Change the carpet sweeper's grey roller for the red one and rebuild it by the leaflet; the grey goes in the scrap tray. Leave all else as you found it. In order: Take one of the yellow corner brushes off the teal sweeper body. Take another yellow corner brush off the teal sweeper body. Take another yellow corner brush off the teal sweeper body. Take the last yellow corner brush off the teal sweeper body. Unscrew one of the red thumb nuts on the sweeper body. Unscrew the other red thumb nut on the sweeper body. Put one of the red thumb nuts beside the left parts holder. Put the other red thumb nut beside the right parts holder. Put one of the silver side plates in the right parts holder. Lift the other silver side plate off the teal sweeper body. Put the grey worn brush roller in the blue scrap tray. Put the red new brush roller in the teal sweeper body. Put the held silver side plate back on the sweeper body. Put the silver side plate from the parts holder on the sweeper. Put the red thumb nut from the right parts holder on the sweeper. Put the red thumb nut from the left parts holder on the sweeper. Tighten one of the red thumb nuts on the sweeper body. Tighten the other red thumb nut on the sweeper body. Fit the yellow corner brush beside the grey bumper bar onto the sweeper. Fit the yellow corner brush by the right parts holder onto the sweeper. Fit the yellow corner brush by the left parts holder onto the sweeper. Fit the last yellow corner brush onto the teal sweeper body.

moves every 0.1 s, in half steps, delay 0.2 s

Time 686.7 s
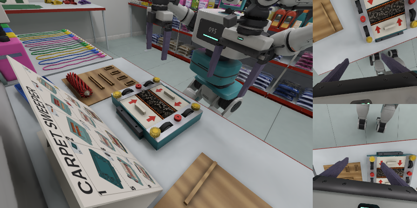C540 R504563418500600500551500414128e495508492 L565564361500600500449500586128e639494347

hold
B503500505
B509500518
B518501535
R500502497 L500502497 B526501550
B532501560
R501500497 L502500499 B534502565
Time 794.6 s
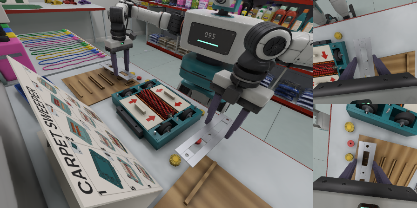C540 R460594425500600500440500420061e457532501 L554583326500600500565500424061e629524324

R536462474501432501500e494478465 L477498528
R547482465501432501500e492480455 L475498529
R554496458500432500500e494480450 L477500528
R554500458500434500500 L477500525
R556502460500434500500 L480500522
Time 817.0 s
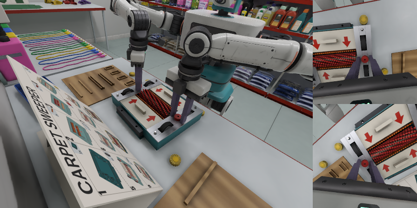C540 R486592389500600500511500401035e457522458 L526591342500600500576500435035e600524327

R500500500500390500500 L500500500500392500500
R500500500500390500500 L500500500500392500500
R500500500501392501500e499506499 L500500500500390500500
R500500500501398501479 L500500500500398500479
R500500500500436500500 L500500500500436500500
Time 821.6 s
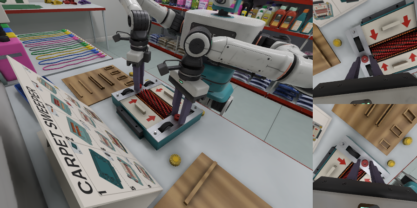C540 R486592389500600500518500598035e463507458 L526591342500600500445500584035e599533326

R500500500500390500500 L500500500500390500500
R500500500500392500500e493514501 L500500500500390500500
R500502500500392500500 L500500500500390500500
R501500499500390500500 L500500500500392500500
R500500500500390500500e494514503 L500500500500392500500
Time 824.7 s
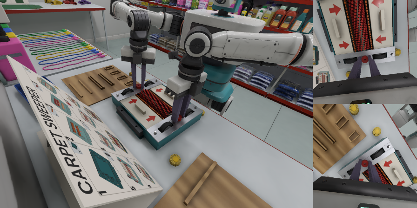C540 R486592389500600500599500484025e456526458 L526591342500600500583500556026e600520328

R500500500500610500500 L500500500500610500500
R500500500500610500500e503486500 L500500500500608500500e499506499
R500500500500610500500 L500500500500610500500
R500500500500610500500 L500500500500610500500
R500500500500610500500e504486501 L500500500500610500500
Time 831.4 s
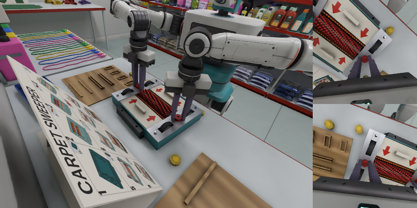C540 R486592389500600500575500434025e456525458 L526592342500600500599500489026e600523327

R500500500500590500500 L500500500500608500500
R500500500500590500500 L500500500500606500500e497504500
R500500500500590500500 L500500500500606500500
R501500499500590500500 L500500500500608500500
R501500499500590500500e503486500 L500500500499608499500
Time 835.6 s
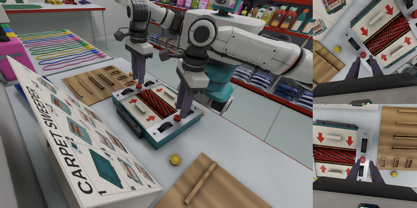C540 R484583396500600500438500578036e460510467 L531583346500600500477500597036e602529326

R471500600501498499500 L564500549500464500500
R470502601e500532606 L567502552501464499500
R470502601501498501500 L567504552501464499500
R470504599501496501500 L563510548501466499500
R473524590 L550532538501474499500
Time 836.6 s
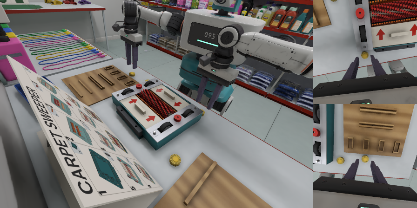C540 R472592438500600499434501575046e462532513 L557593365500600499435501576046e618531323

hold
hold
hold
R499516501 L500516500
R497534500 L500532500
R499538499 L500538500
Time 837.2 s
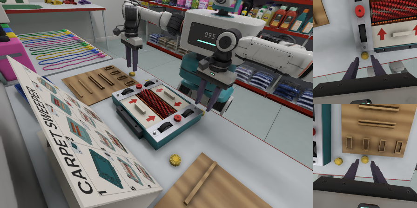C540 R472595439500600500434500575046e462533513 L556595365500600500435500576046e618532322

R500534500 L499534499e501512499
R500526500 L500528500e501510499
R500518500 L500518500e500506500
R501510499
L500502500
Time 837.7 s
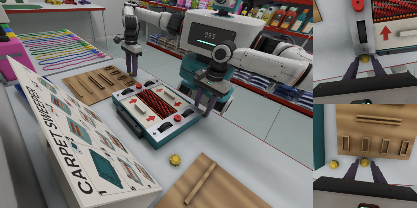C540 R472604439500600500434500575046e462535513 L556604365500600500435500576046e618536322

hold
R500500500500500500460 L500500500500500500460
R500500500500500500460 L500500500500500500460
R499500501500500500460 L500500500500500500460
hold
L500500500500500500465
R500498500500500500465
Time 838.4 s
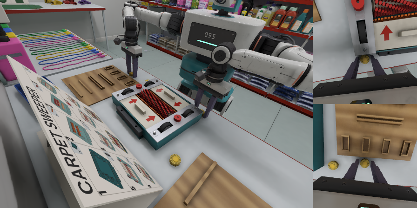C540 R472605439500600500434500575046e462535513 L556605365500600500435500576035e618537322

hold
hold
hold
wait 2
R500482500 L500480500
R501458499 L500460500
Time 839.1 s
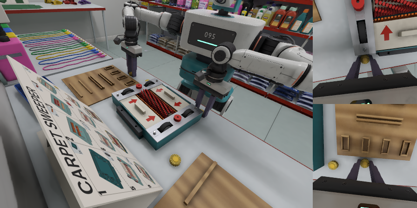C540 R472605439500600500434500575034e462535513 L556605365500600500435500576034e618537322

R500428497 L500456500
R500410492e497466486 L500458500
R499420462e488444456 L500458500
R497442428 L500456500
R496470404 L496458496
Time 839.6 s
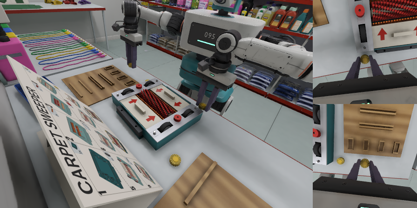C540 R472588437499600499434500575034e462531512 L556594365500600500435500576034e618532322

R496492395 L489460494
R496502392 L480466488
R495502391e499466398 L472474483
R493500390e506472397 L468486478
R493500390e510484398 L468494478
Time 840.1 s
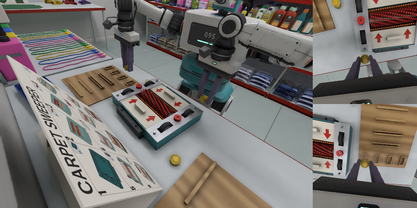C540 R471582410500600501434499575034e457516486 L553584363500600500435500576034e616527323

R495502391e516492398 L471498481
R495502394 L473500484
R494502411 L479500487
R494502433 L485500490
R496500465
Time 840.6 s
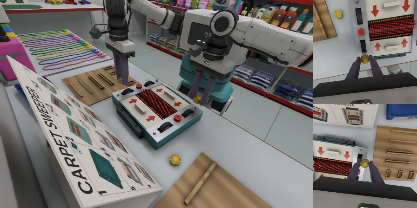C540 R470582381500600501434500575034e461512457 L545582358501600500435501576034e611526324

R497500489
R499500499
L500500500
hold
hold
hold
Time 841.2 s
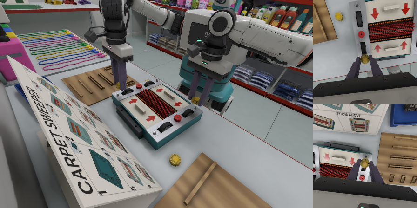C540 R469582374500600500434500575034e464512449 L544582357500600500435500576034e610527324

R490512496 L507512504
R483524491 L514524512
R485528490 L513528510
R489524491 L510526507e509506497
R496522496 L506522503
R499520499 L500518500
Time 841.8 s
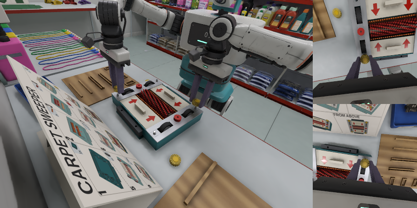C540 R466586372500600500434500575034e463515447 L546586359500600499435500576034e611529324

R499516501 L500518500
R499514501 L500516500
R500510500
hold
hold
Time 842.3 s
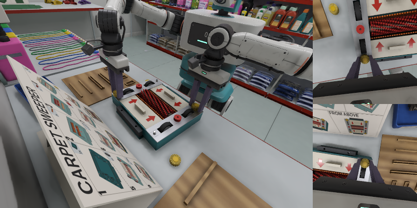C540 R466591372500600500434500575034e463517447 L547592359500600500435500576034e612530323

R500500500500500500510 L500502500500500500510
R500500500500500500509 L500502500500500500509
hold
hold
hold
hold
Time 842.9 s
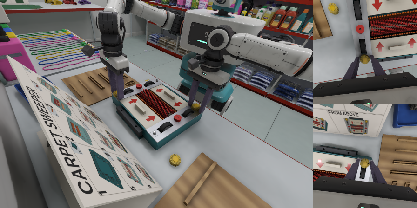C540 R466592372500600500434500575044e463517447 L547592359500600500435500576043e612531323

R500496500 L500496500
R500480500 L500480500
R500466500 L500464500
R500474500 L500472500
R500490500
hold
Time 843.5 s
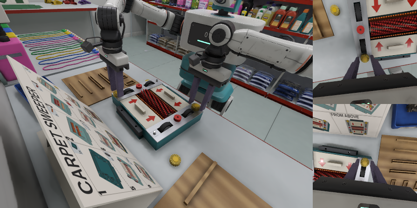C540 R466588372500600500434500575043e463516447 L547588359500600500435500576043e612529323

R501500499500500500460 L500502500500500500460
R500500500500500500460 L501500501500500500460
R500500500500500500460 L501500501500500500460
R500500500500500500467 L500500500
L500500500500500500471
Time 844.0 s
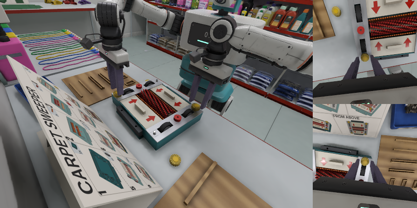C540 R466587372500600500434500575033e463515447 L547587359500600500435500576043e612528324

hold
R500502500 L500502500
R500510500 L500510500
R500516500 L500516500
R500512500
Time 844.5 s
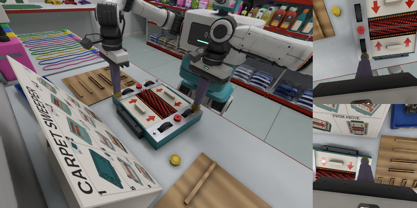C540 R466587372500600500434500575000e463515447 L547587359500600499435500576000e612528324

L499504499
hold
hold
R499512501 L499512499
R499518501 L499518499
R499526501 L499526499
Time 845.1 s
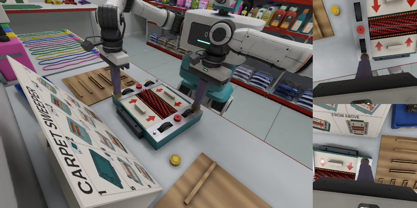C540 R466588372500600499434500575000e463516447 L547589359500600500435500576000e612529323

R499532501 L499532499501500499500
R499534501 L499532499
hold
hold
R499512501 L499512499
R500492503504496499500 L497490497
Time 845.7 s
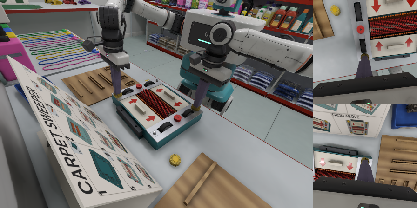C540 R466589372499600498434501576000e463516447 L547589359499600499435500576000e612530323

R507472513501480499500 L493470487
R517456526500460500500e498476527 L488458473
R532470553500442500500e491478548 L475472446e500484503
R547490574500428500540 L462490420500500500540
R552500586500422500540 L456498409500502500540
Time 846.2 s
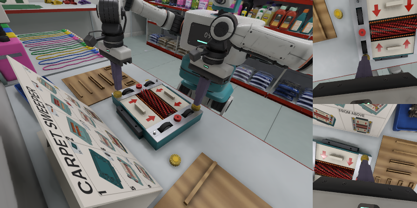C540 R468584375500600500423500564000e463514450 L545584356500600500435500576000e612528324

R554500587501422499540 L456500409499502501540
R555500586501422499540 L458502407499500501540
R555500586501422499521 L456502409499500501525
R555502589503422500500e492508561 L456502409
R554506587503424500500e495510555 L458504410
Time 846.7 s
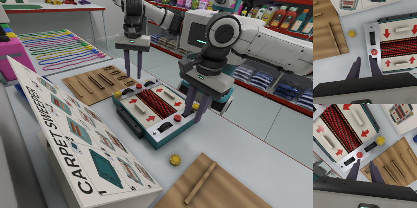C540 R482582397500600499400500498044e458514469 L534582333500600501436499576040e608528324

R548524576501434499500e495518547 L463524419
R540546561501450499500 L469548433
R525556537501472499500 L479558461
R508552514 L492552486
R503532503 L497532497
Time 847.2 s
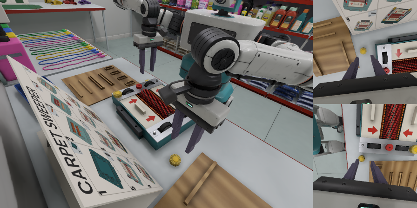C540 R495588418499600499421499438046e456519483 L524587310500600501436499576046e596531327

L500512500
hold
hold
hold
hold
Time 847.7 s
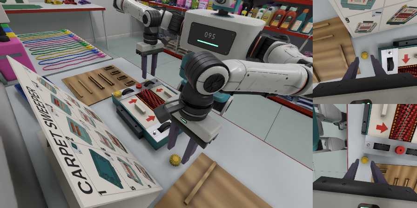C540 R496595420500600500424499435046e455522483 L523595309500600500436500577046e596534327

R499518501 L499516499
R497534503 L497534497
R499538501 L499540499
R500534500 L500534500
R501528501 L500526500
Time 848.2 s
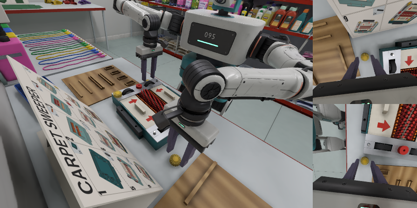C540 R496599420500600500424500435046e455524483 L523599308500600500436500576046e596536327

R500518500 L500518500
R500508500500500500500 L500510500
hold
hold
R500500500500500500460 L500500500500500500460
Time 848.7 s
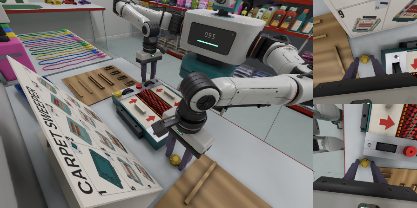C540 R496605420500600500424500436046e454526482 L523605308500600500436500576046e596539327

R500500500500500500460 L500500500500500500460
R500500500500500500460 L500500500500500500460
R500500500500500500464 L500500500500500500465
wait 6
R500482500 L500480500
R500460500500506500500e506478506 L500460500
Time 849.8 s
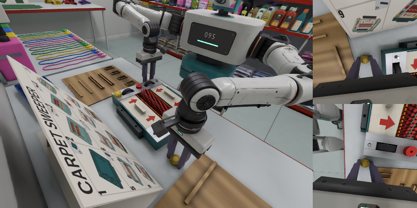C540 R496605420500600500424500436034e454526482 L523605308500600500436500576034e596539327

R500446500500536500500e508470506 L500440500
R500442500500570500500e510470504 L497428503
R503442497500584500500e508468503 L489426508
R507444493500586500500e510466496 L476434518
R520452483501586499500e512460478 L457458530
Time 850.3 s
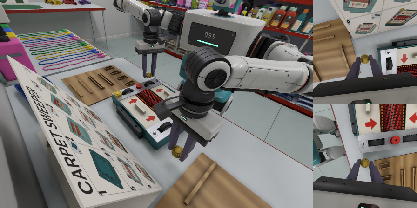C540 R496592420500600500406500467034e455521483 L522590308499600500436499576034e595533327

R532464475501586499500e513456462 L443480539
R542480468500586500500e516456451 L437494541
R546494464500586500500e518458447 L439500540
R543500467500578500500 L450500532
R537500472499566499500 L464500521
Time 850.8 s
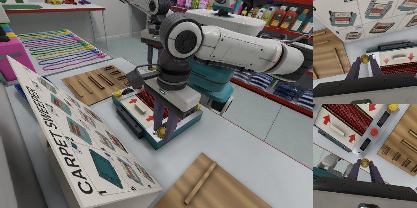C540 R504582414500600500411500546034e459510476 L509582318500600501436500577034e582528335

R523500483499538499500 L480500511
R506500494
R499500499500502500500
hold
hold
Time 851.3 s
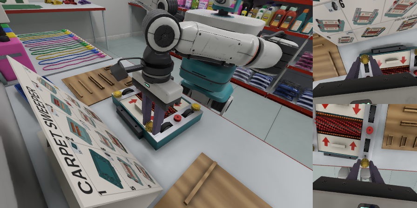C540 R510582409500600500435500576034e463504466 L502582322500600500436500576034e574528341

hold
hold
R492512494 L510512507
R486524488 L517524514
R486528488 L515528513
R489524491 L510526510
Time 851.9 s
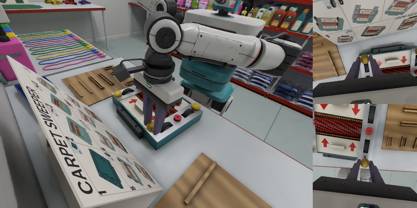C540 R509584408500600500436500577034e463504466 L503584323500600500436500577034e575528339

R494522494 L504522504
R499518499 L503520500
R500516500 L500518500
R500516500 L500514500
L500508500
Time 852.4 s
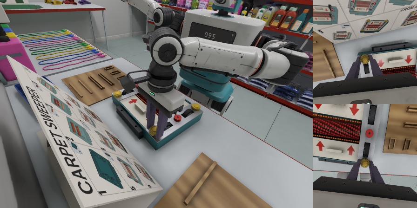C540 R507590407500600500436500577034e461507464 L505591325500600500436500576034e579532336

hold
hold
R500502500500500500510 L500502500499500499510
R500502500500500500509 L500502500499500499509
hold
hold
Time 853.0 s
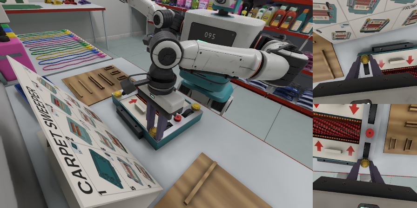C540 R507592407500600500436500577034e461508463 L505592325500600500436500576034e579532336

hold
hold
R500488500 L499488501
R500470500 L499470501
R500468500 L500466500
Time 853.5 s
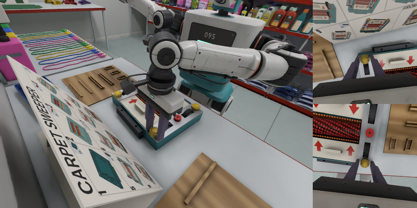C540 R507592407500600500436500576043e461508463 L505592325500600500436500576043e579532336

R500484500
R500496500
L500500500
R500500500500500500460 L500498500500502500460
R500500500500500500460 L500500500500502500460
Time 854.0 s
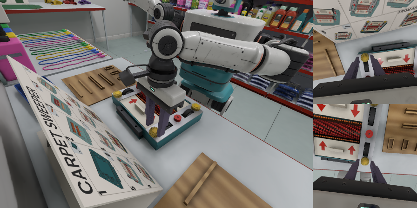C540 R507587407500600500436500576043e462506465 L505587325500600500436500576043e579530337

R500500500500500500460 L500500500500500500460
hold
R500500500500500500476 L500500500500500500476
hold
R500506500 L500504500
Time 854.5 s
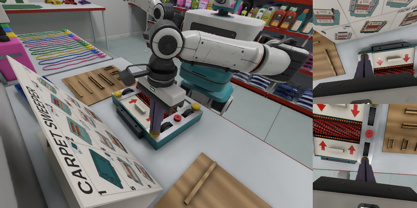C540 R507587407500600500436500576000e462506465 L505587325500600500436500577000e579530337

R500514500 L500514500
R500514500e500498500 L500516500
R500508500
hold
hold
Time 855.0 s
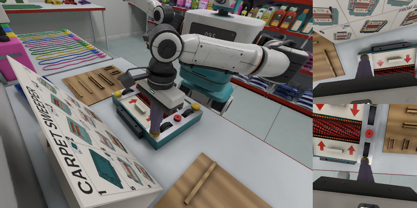C540 R507589407500600500436500577000e462506464 L505589325500600500436500577000e579531336

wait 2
R500512500 L499512499
R500520500 L499518499
R499526501 L500526497
R499532501 L501532499
L501532499
hold
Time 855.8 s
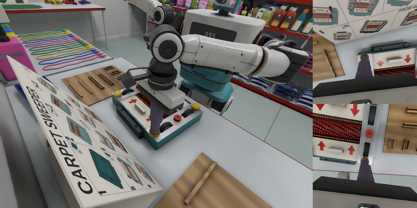C540 R507589407499600499436500577000e462506464 L505589325499600499436500577000e579531336

hold
R499512501 L501512499
R499492501 L501490499
R500478500 L501466499
R500468500 L501440501
R500458500 L514426506
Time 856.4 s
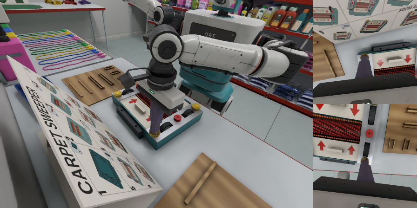C540 R507589407500600501436500576000e462507465 L505589325500600500436500577000e579531336

R497452500500500500540 L531426509500500500540
R493446504500500500540 L559446515500500500540
R483448511500500500540 L582470521500500500540
R471458519500500500540 L592484523501500499540e594480462
R460470525500500500540 L593490524501500499540e595474472
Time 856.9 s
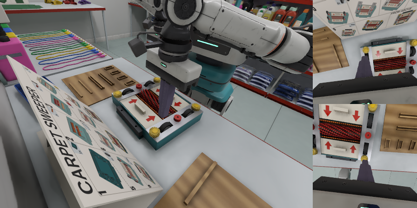C540 R506576407500600500436500577000e463503468 L512571327500600499436500577000e585523334

R453478529500500500537 L593492527501498499533e594488476
R451486530 L596494527e587498480
R454490528 L594492526e584502486
R459490526 L590492524e578504491
R467492521 L575494522e565504495
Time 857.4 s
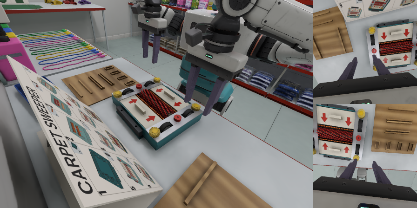C540 R496568414500600499436501577060e461506481 L538568333499600499436500577060e611519326

R477496514 L555496516e547502499
R487498507 L530500508
hold
hold
hold
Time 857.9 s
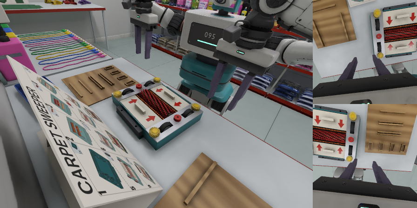C540 R488566419500600500436500576060e460510488 L555566338500600499436500576060e626520325

hold
hold
hold
hold
hold
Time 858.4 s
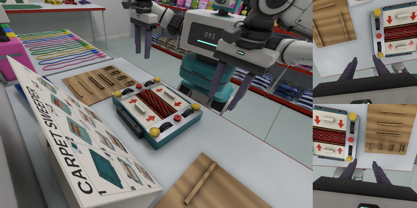C540 R488566419500600500436500576060e460509488 L555566338500600500436500576060e626520325

hold
hold
hold
hold
hold
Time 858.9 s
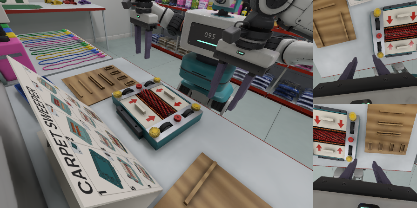C540 R488566419500600500436500577060e460509488 L555566338500600500436500576060e626520325

done
